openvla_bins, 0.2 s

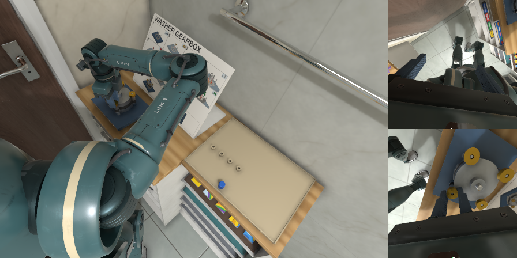R -293 -101 763, -7 57 82, 15 -81 57, 23. L -609 -132 311, -8 57 82, 100 3 7, 110. Base. Camera 679, 8 -57 -82

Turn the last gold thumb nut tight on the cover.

128 128 128 129 129 128 88 128 128 128 128 128 128 255 128 128 128
